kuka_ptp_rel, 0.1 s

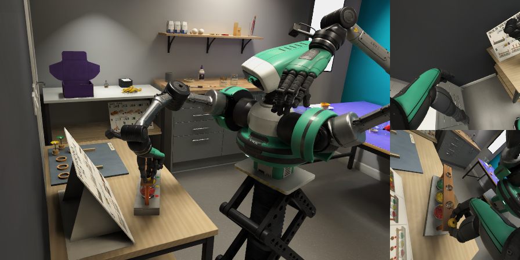R joints 114 10 -121 57 -54 115 9, 511 -131 145, 0 0 -100, -87 -50 0, 18, tips 13 30 124, 23 64 125, 6 63 124, -10 41 57, -22 42 51. L joints 19 125 34 101 122 -88 28, 370 305 485, 0 0 -100, -100 0 0, 96, tips 15 12 123, 21 -106 124, 4 -106 125, -13 -107 122, -28 -104 102. Torso joints 256. Base. Camera 1003 723 656, -60 -74 -32, -79 62 5

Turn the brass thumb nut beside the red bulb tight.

R: PTP_REL {A1 -0.69, A2 1.97, A3 0.79, A4 -0.90, A5 4.51, A6 -2.02, A7 10.35}
R: GRIP(3.3)
L: PTP_REL {A1 0.06, A2 -0.01, A3 0.01, A4 0.03, A5 0.01, A6 -0.04, A7 0.02}
